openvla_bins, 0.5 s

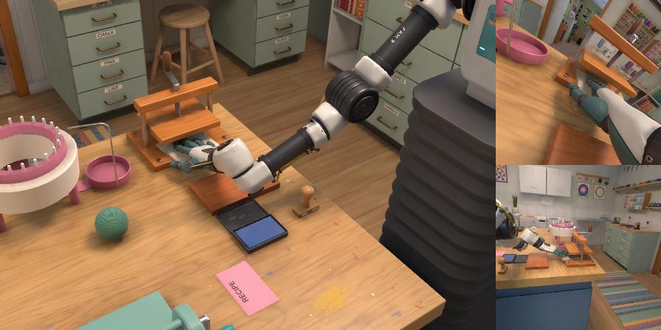R -134 38 1499, -22 66 72, -44 -72 53, 51, tips 68 87 86, 34 147 92, 6 160 93, -23 151 89, -49 125 80. Camera 946, 2 -79 -62

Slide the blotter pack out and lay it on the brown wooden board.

141 136 111 114 132 120 127 128 128 128 128 129 127 127 126 131 127 126 129 128 128 128
